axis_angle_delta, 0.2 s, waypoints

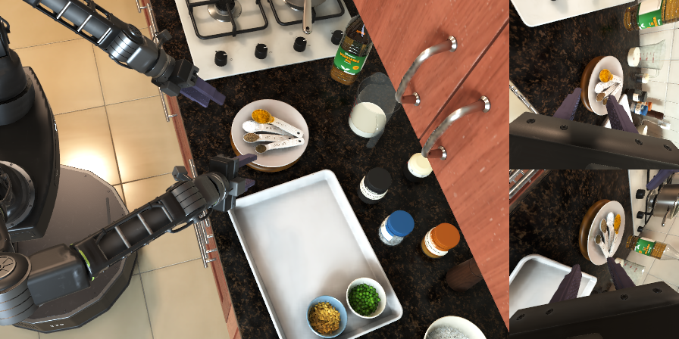R 630 -198 111, 62 47 -62, 16 71 69, 50. L 575 4 113, 71 -22 -67, 55 -44 71, 50. Camera 435 -718 1242, 16 41 -90, 98 -19 9

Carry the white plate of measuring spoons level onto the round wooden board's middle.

done
